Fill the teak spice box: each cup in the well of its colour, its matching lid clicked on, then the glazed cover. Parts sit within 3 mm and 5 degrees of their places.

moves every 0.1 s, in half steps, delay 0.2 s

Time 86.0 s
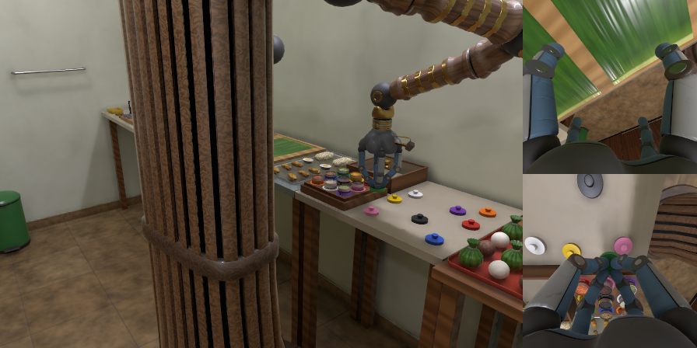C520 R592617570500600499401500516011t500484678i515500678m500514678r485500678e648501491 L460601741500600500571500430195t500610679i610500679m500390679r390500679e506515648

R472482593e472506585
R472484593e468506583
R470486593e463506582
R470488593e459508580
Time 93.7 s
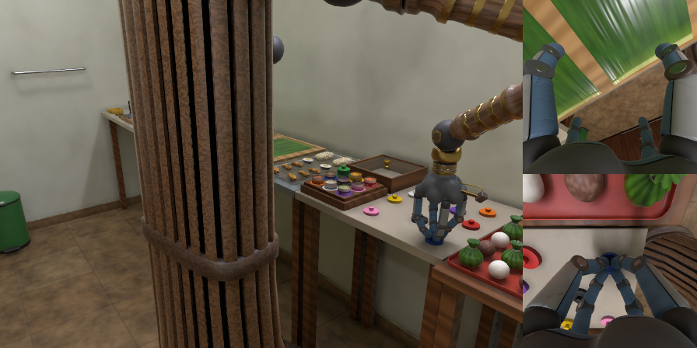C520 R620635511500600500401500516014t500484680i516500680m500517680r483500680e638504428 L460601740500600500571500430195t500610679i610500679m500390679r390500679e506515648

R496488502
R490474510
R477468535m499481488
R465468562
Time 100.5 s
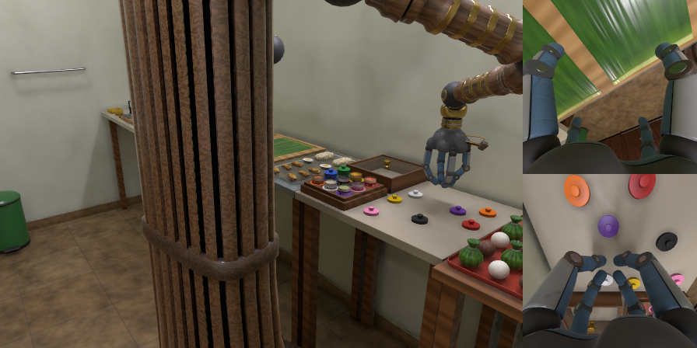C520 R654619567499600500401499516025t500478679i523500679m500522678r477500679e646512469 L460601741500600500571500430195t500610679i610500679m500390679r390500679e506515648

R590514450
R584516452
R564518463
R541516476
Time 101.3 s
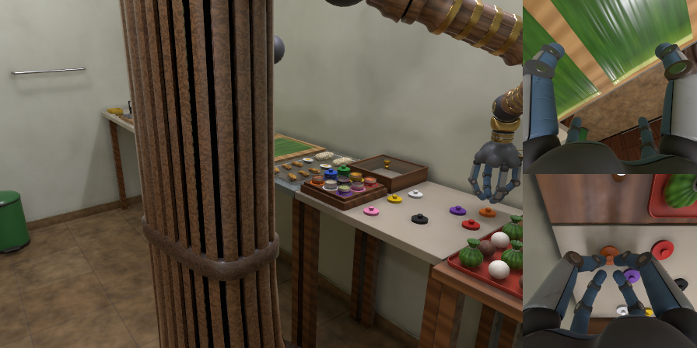C520 R680626553500600500401499516025t500478679i523500679m500522678r477500679e645512463 L460601741500600500571500430195t500610679i610500679m500390679r390500679e506515648

hold
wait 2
R498500500
hold
hold
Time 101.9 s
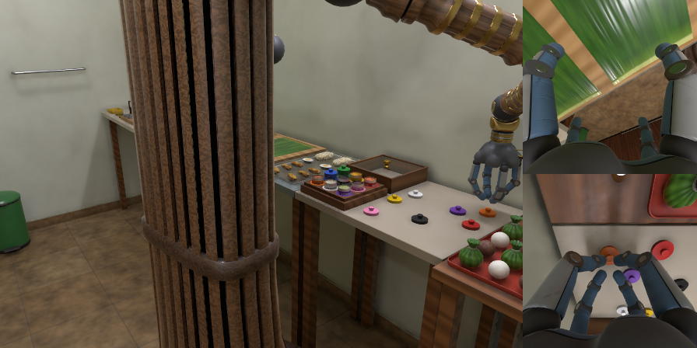C520 R680626553500600500401500516025t500478679i523500679m500522678r477500679e645512464 L460601741500600500571500430195t500610679i610500679m500390679r390500679e506515648

hold
R498514498
R498528498
R498534500e495518524
R500532500e495514524
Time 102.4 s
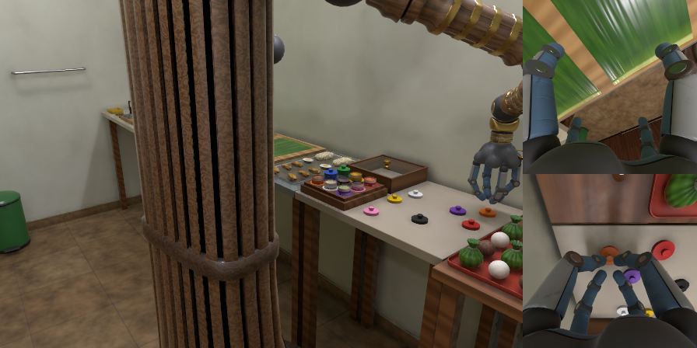C520 R680628553500600500401500516025t500478679i523500679m500522678r477500679e644515465 L460601740500600500571500430195t500610679i610500679m500390679r390500679e506515648

R498524498
R498514498t500503500i497500500m500498501r503500500
R498506498t500506500i495500500m500496501r506500500
R498502498i494500500m500495500
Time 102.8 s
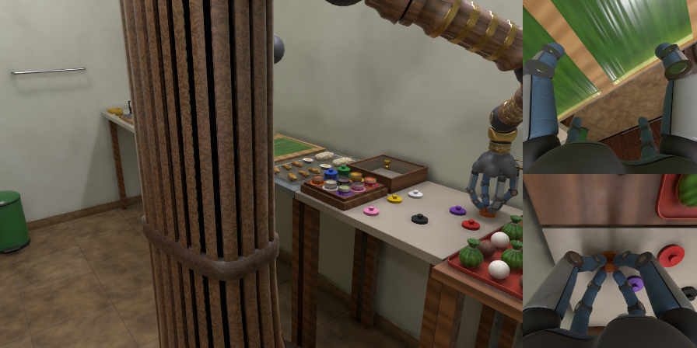C520 R680634553500600500401500516025t500478679i523500679m500522678r477500679e643516467 L460601741500600500571500430195t500610679i610500679m500390679r390500679e506515648

Rt500506500i494500500m500494500r506500500
R500502498t500500499i494500500m500494500r506500500
Ri497500500m500494500r501500500
Rt500504498i494500497m500494497r506500497
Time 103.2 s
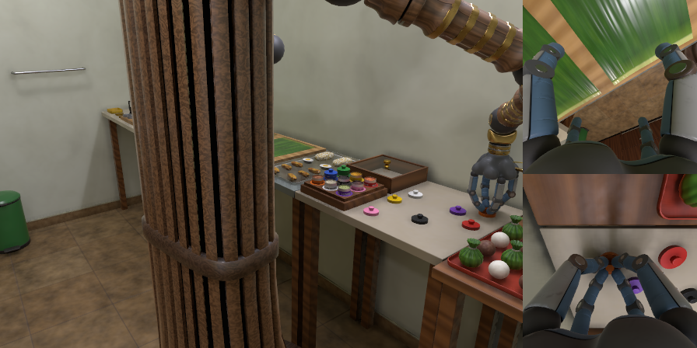C520 R680635553500600500401500516014t500484680i517500680m500518680r483500680e643517467 L460601740500600500571500430195t500610679i610500679m500390679r390500679e506515648

Rt500511496i487500492m500487492r513500492
Rt500516492i480501487m500482487r521501487
R498500498i479500486m500480486r522501486
R492486500t500514492r521500487
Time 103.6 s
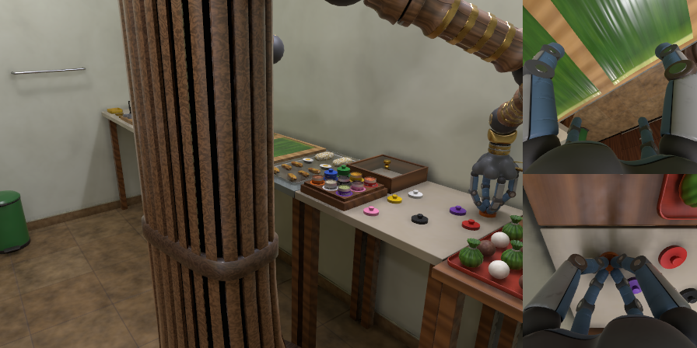C520 R680635553500600500401500516012t500484679i516500679m500515679r484499679e643517467 L460601741500600500571500430195t500610679i610500679m500390679r390500679e506515648

R486472503i480499487m501479487
R465462514i480499488
R437462523
R415466532e506488510
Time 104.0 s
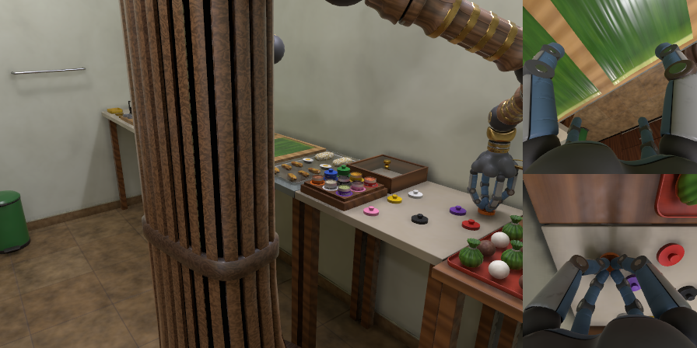C520 R678632554500600500401500516010t500486678i515501678m499515678r485500679e644515465 L460601741500600500571500430195t500610679i610500679m500390679r390500679e506515648

R407470536e505492518
R404474538e503498526
R401480536
R401482536t500514492m501480488r521501487
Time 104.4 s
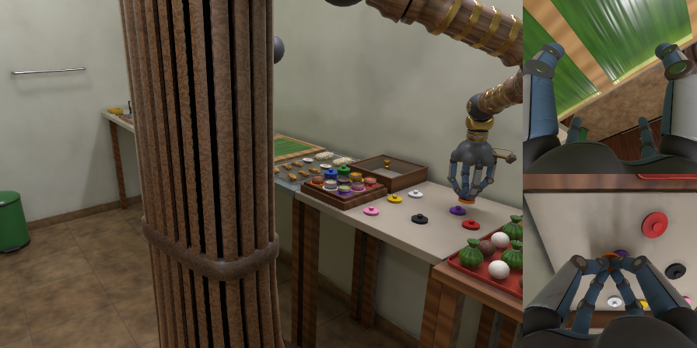C520 R662625560501600500401501516010t500486678i515500679m500515678r485500679e645513465 L460601740500600500571500430195t500610679i610500679m500390679r390500679e506515648

R401482536
R401482536
R401484536e496510548
R402486538e494510554
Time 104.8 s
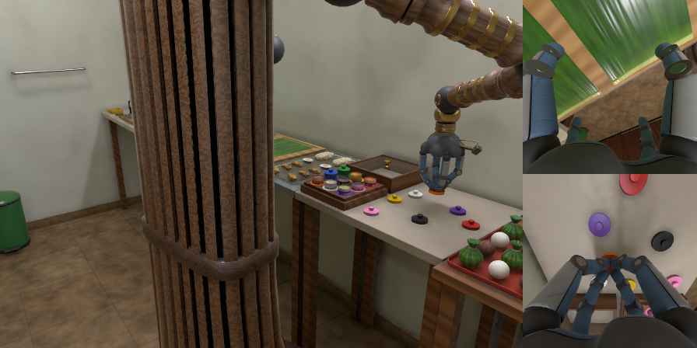C520 R641621569501600500401501516010t500486678i515500679m500516678r485500679e645514470 L460601741500600500571500430195t500610679i610500679m500390679r390500679e506515648

R402486538e490516556
R401486536e488518559
R403488536e487518561
R403488536t500515491i481500488e483518565
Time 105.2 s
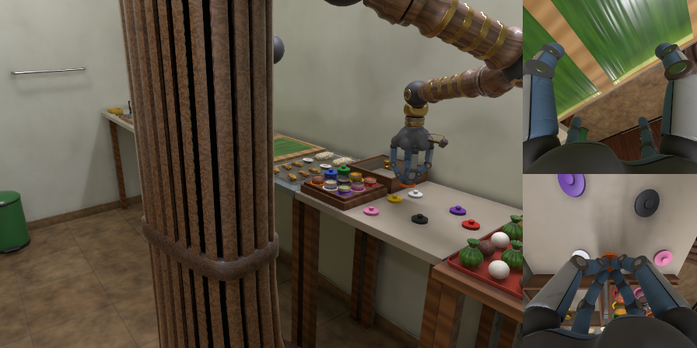C520 R616617579500600500401500516010t500486678i515500679m500516678r485500679e643518483 L460602741500600500571500430195t500610679i610500679m500390679r390500679e506515648

R401488536e479520567
R401490536e475520569
R401490536m501481488
R401490534
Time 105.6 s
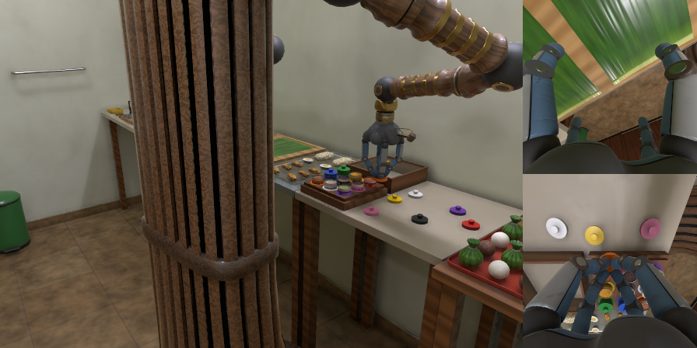C520 R597615586500600500401500516010t500486678i515501679m500516678r485500679e640521494 L460601741500600500571500430195t500610679i610500679m500390679r390500679e506515648

R401492536
R403494536
R401494536e457514576
R405496534
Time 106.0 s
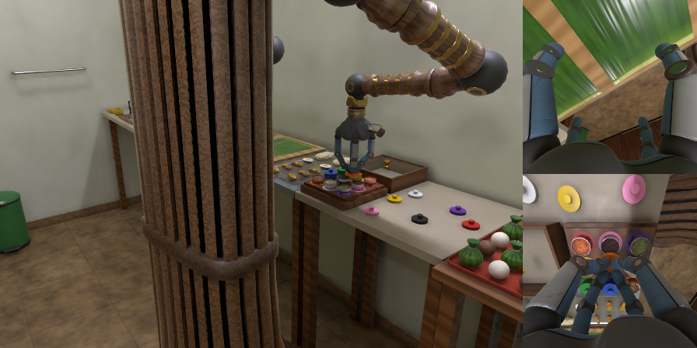C520 R576613595500600500401500516010t500486678i515501679m500516679r485501679e633525510 L460602741500600500571500430195t500610679i610500679m500390679r390500679e506515648

R411498532
R431502523
R457506514
R480504505
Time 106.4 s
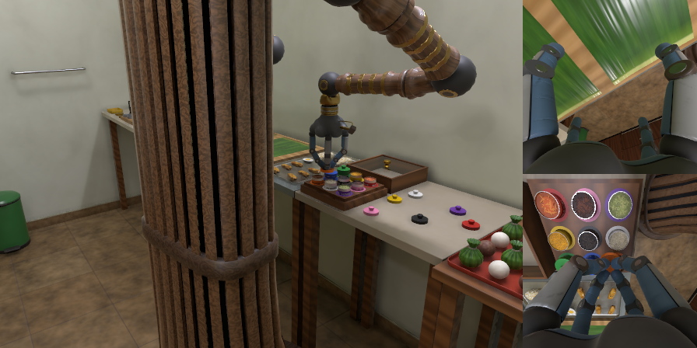C520 R555613603500600500401500516010t500486678i515501679m500516679r485501679e623529526 L460602741500600500571500430195t500610679i610500679m500390679r390500679e506515648

hold
hold
hold
hold
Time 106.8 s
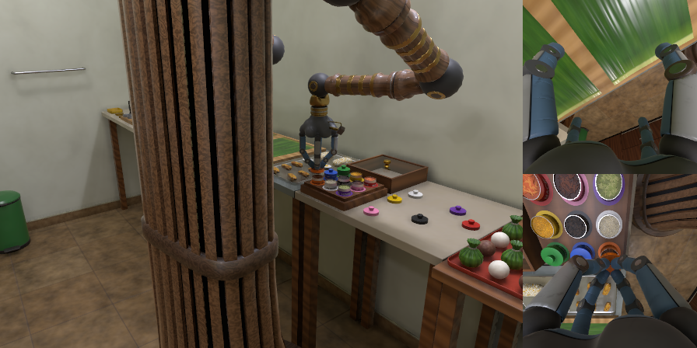C520 R549614606500600500401500516010t500486678i515501678m500516679r485501679e619530529 L460602741500600500571500430195t500610679i610500679m500390679r390500679e506515648

Rt500515491i481500489m501480489r520501488
hold
hold
hold
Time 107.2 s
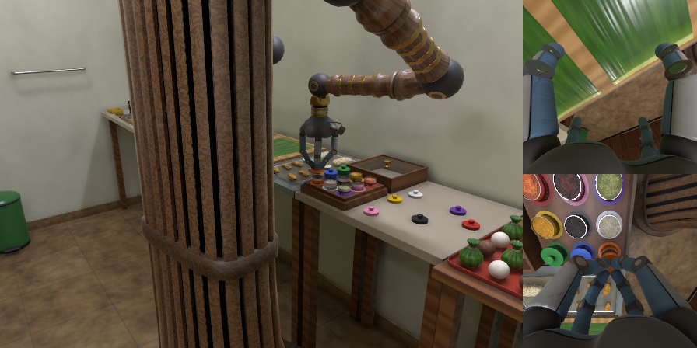C520 R549614606500600500401500516010t500486678i515501679m500516679r485501679e619530529 L460602741500600500571500430195t500610679i610500679m500390679r390500679e506515648

R502514496
R504530496
R502530498
R500522498
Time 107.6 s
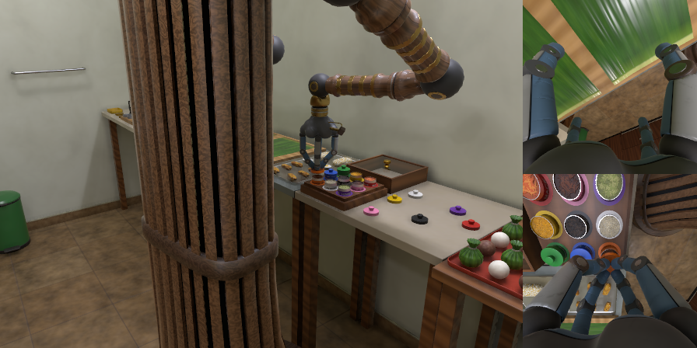C520 R549615605500600500401500516010t500487678i515502679m500517679r485501679e619531529 L460601741500600500571500430195t500610679i610500679m500390679r390500679e506515648

R500520496
R500520496
R500520496i482500489m501481489r520501488e494502504
R500526496t500513492i480499487m500479487r520499487
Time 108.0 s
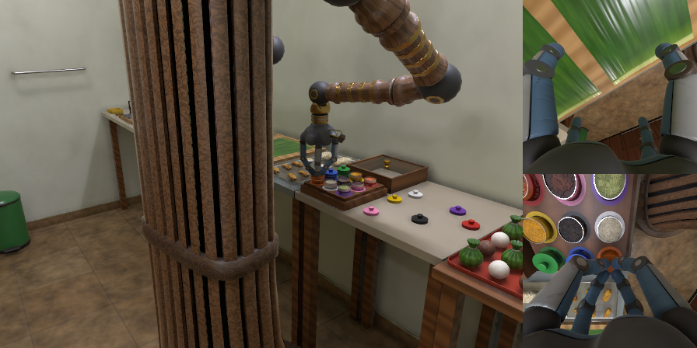C520 R549621606500600500401500516010t500487678i515501679m500516679r485501679e617533528 L460602741500600500571500430195t500610679i610500679m500390679r390500679e506515648

hold
hold
R500524496
hold
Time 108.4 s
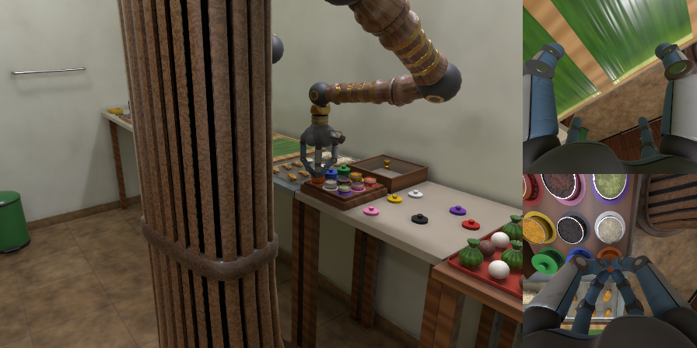C520 R549622606500600500401500516010t500486678i515501678m500516678r485501678e617533528 L460601740500600500571500430195t500610679i610500679m500390679r390500679e506515648

R500522496t500510495i484499492m500485492r515499492
R500514496t500503498i495500497m500495497r505500497
R500506496t500499500i501500500m500501500r499500500
R500500496t500499500m500501500r499500500
R500494496t500498500i502500500m500502500r498500500
R502480494t500498500i502500500m500502500r498500500
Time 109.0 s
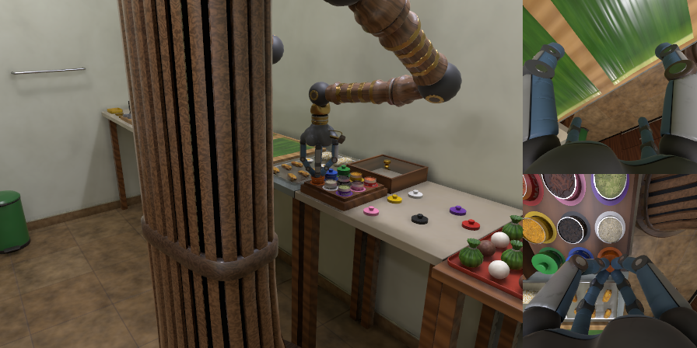C520 R549621606500600500401500516012t500485678i516501678m500517678r484501678e617533529 L460602741500600500571500430195t500610679i610500679m500390679r390500679e506515648

R506468490t500495500i505500500m500504500r495500500
R525472475t500495500
R548480456i504499500
R567490439t500497501e549484434
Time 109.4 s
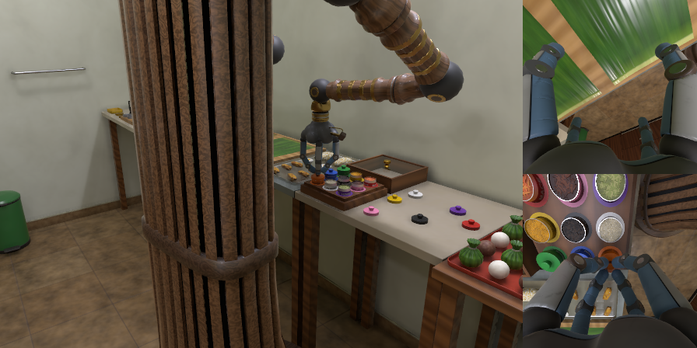C520 R550618605500600500401500516017t500482678i519501678m500519678r482501678e619532528 L460601741500600500571500430195t500610679i610500679m500390679r390500679e506515648

R577496431m500501500r499499500e553482422
R583500428e548482416
R583504426e544482412
R581506426i500500501e538480412
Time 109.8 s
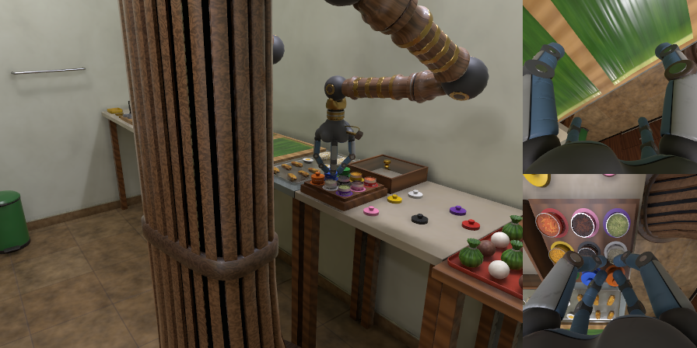C520 R563615593500600501401500516025t500478679i522500678m500522679r478501679e629529513 L460601741500600500571500430195t500610679i610500679m500390679r390500679e506515648

R581506428e534478412
R581508428e530476413
R581510428e524474413
R581512426e520472415
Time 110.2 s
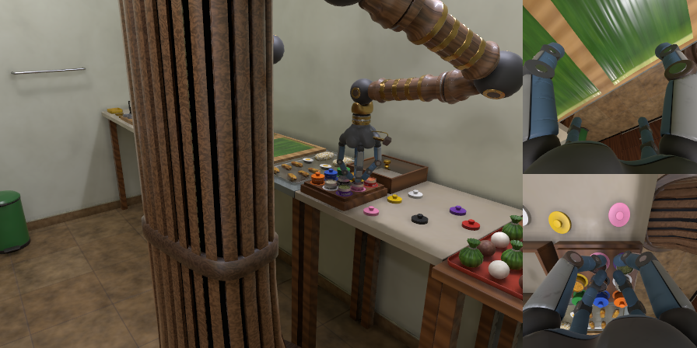C520 R584617576500600501401500516026t500477679i523500679m500522679r478500678e640523487 L460602741500600500571500430195t500610679i610500679m500390679r390500679e506515648

R581512428
R581514428
R581514428
R577516431
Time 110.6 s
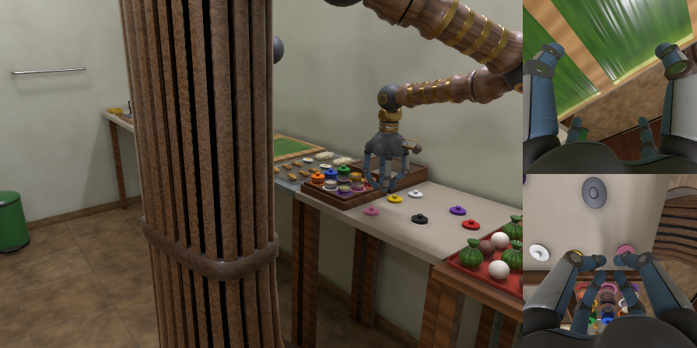C520 R602620560500600500401500516026t500477679i523500679m500522679r478500678e644516467 L460601741500600500571500430195t500610679i610500679m500390679r390500679e506515648

R571518437
R556520450
R537516466
R515510483
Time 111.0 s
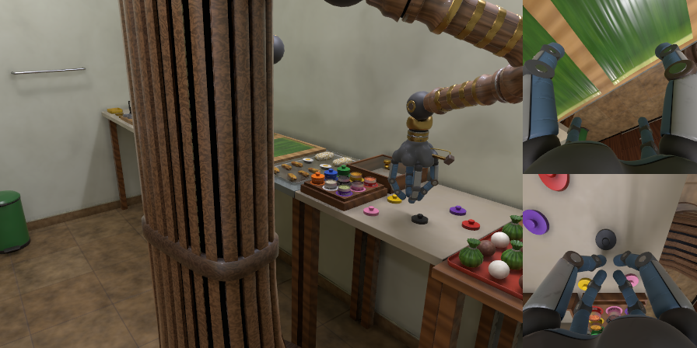C520 R617623547500600500401500516026t500477679i523500679m500522679r478500678e644512454 L460601741500600500571500430195t500610679i610500679m500390679r390500679e506515648

hold
hold
R498498500
hold
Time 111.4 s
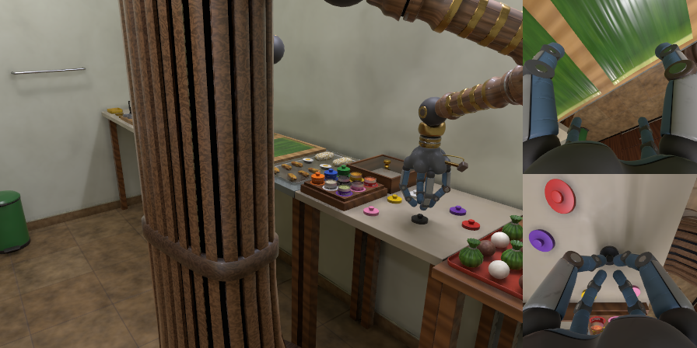C520 R622626543500600500401500516026t500477679i523500679m500522679r478500678e643511450 L460601741500600500571500430195t500610679i610500679m500390679r390500679e506515648

hold
R500514498
R500530500
R498536500
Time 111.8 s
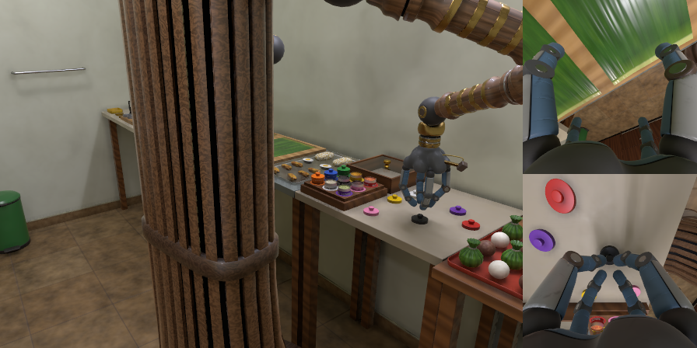C520 R622626543500600500401500516026t500477679i523500679m500522679r478500678e643511450 L460601741500600500571500430195t500610679i610500679m500390679r390500679e506515648

R498532498
R498524498
R498516498t500503500i497500500m500498501r502500501
R500508498t500505500i494500500m500496501r504500501
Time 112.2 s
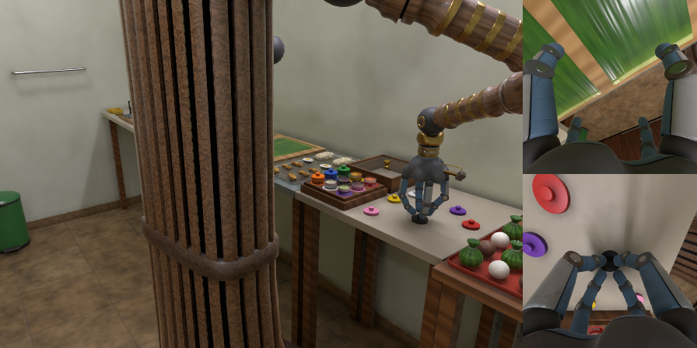C520 R622633543500600500401500516026t500477679i523500679m500522679r478500678e642516452 L460601741500600500571500430195t500610679i610500679m500390679r390500679e506515648

R500502498t500505500m500495500r505500500
R500500498t500505500i494500500m500494500r506500500
R500502498t500505500i494500500m500494500r506500500
Rt500501500i494500500m500494500r506500500
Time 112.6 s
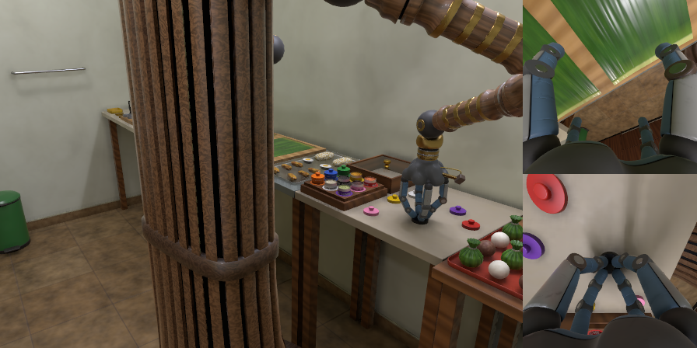C520 R622635543500600500401500516017t500482679i518500679m500519679r481500679e641517452 L460601741500600500571500430195t500610679i610500679m500390679r390500679e506515648

Rt500502499i497500499m500497499r503500499
Rt500507496i490500494m500490494r510500494
Rt500513493i483500489m500483489r518500489
R500502498t500516491i478500486m500479486r522500486
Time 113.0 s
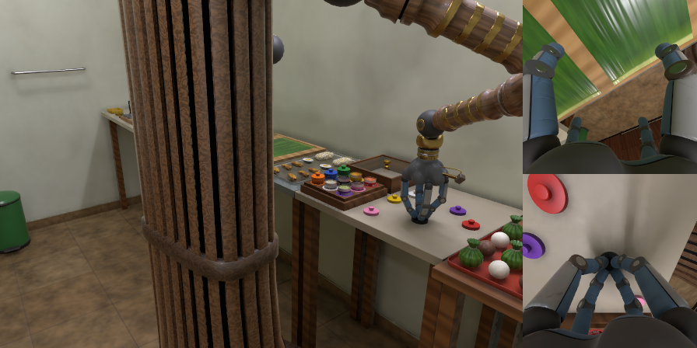C520 R622635543500600500401500516013t500483680i516500681m500516680r483500681e641517452 L460601741500600500571500430195t500610679i610500679m500390679r390500679e506515648

R498486500
R492470504
R477458523m500480488
R460452544
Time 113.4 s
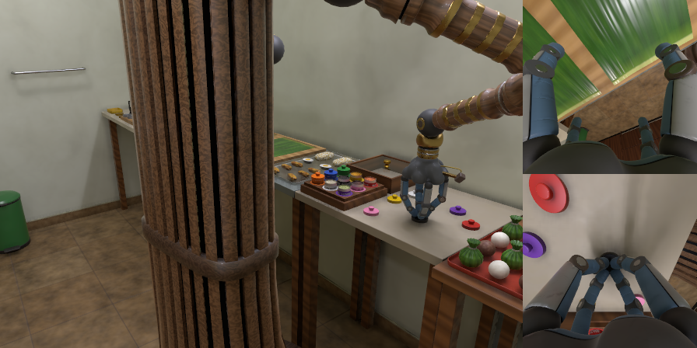C520 R622633544500600500401500516010t500485679i515500679m500515679r485500679e641516452 L460601741500600500571500430195t500610679i610500679m500390679r390500679e506515648

R447454560
R439462569
R437468571
R437472571e498512588
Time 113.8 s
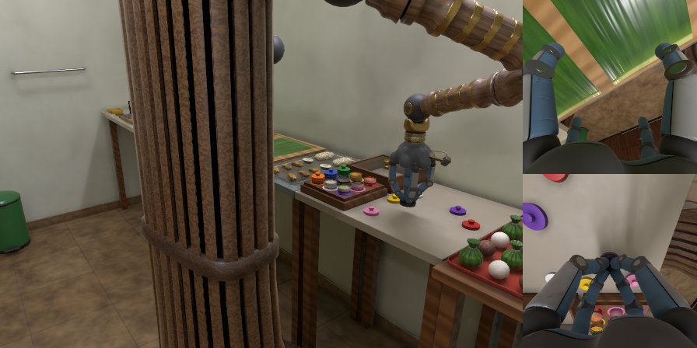C520 R612624554500600500401500516010t500485679i515500679m500515679r485500679e643515459 L460601740500600500571500430195t500610679i610500679m500390679r390500679e506515648

R435476571
R435478573
R435478573
R435480573
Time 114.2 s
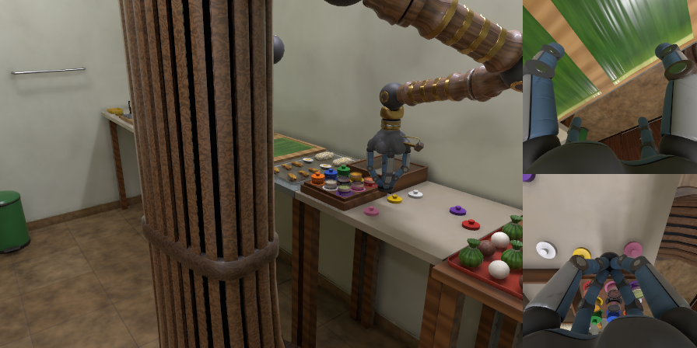C520 R598618570500600500401500516010t500485679i515500679m500515679r485500679e643518478 L460601741500600500571500430195t500610679i610500679m500390679r390500679e506515648

R435484573
R437486573e472510591
R437490569e470506589
R443494563
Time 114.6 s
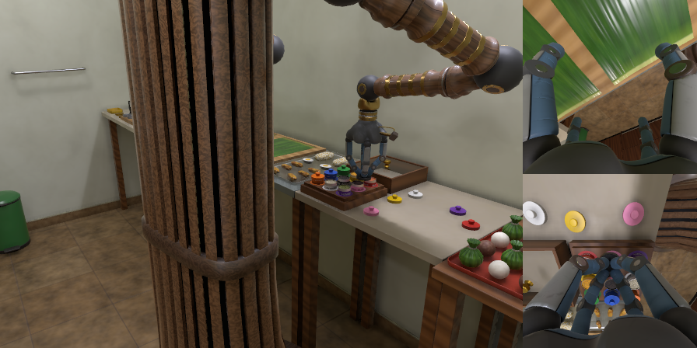C520 R583614589500600499401500516010t500485679i515500679m500515679r485500679e637522503 L460602741500600500571500430195t500610679i610500679m500390679r390500679e506515648

R456500548
R471504529
R487504513
hold
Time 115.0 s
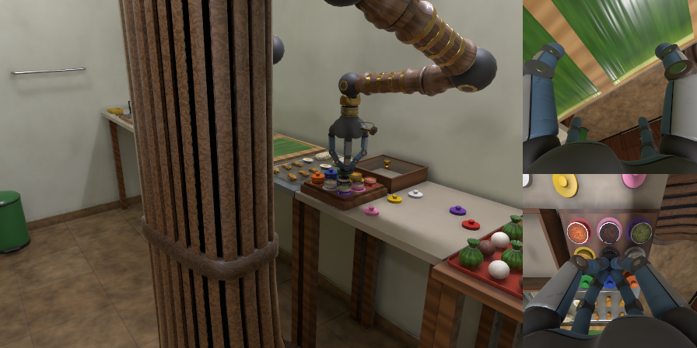C520 R573614600500600499401500516010t500485679i515500679m500515679r485500679e632524515 L460602741500600500571500430195t500610679i610500679m500390679r390500679e506515648

hold
hold
R500514498
R500528498
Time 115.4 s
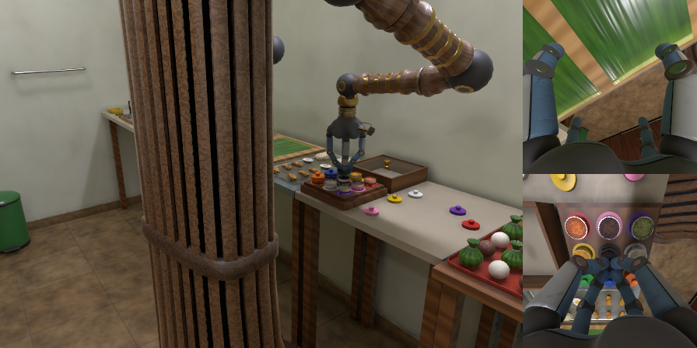C520 R572614601500600500401500516010t500485679i515500679m500515679r485500679e630524517 L460601741500600500571500430195t500610679i610500679m500390679r390500679e506515648

R500530498
R502522498
R502520496
R500520496
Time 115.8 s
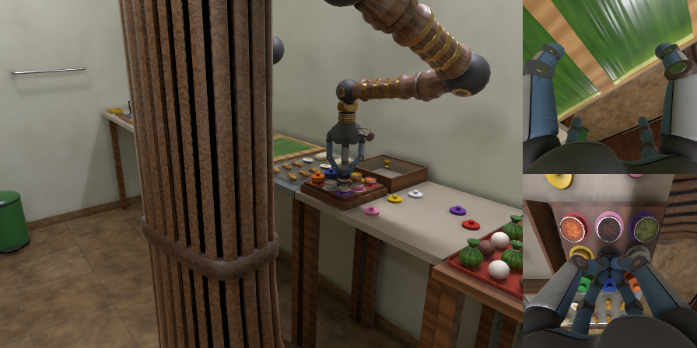C520 R572620602500600500401500516010t500485679i515500679m500515679r485500679e629527517 L460602741500600500571500430195t500610679i610500679m500390679r390500679e506515648

R500520496
R500526496
hold
hold
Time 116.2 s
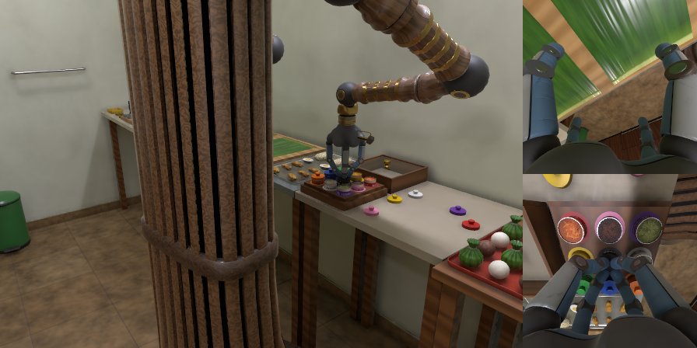C520 R572621602500600500401500516010t500485679i515500679m500515679r485500679e628528516 L460601740500600500571500430195t500610679i610500679m500390679r390500679e506515648

hold
hold
R500516496t500511494i484500491m500484491r516500491
R500506496t500504498i494500497m500494497r506500497
R500500496t500499500i501500500m500501500r499500500
